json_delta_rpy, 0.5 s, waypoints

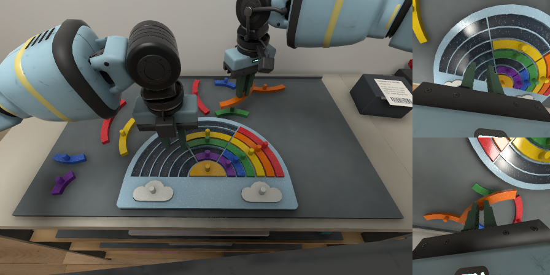R 603 -142 83, 1 0 -100, -33 94 0, 11. L 450 43 74, 0 -1 -100, -4 -100 1, 24. Base. Head -5 53. Camera 196 -6 422, 60 -5 -79, -9 -100 0

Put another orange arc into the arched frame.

{"right": {"position": {"x": -31.1, "y": 41.9, "z": -0.2}, "rotation": {"roll": 0.0, "pitch": -0.1, "yaw": 53.9}, "grip": 0.00}, "left": {"position": {"x": 56.2, "y": 80.7, "z": 0.1}, "rotation": {"roll": -0.1, "pitch": 0.2, "yaw": 26.2}}, "base": {"forward": 0.1, "left": -0.2, "turn_left": 0.0}}
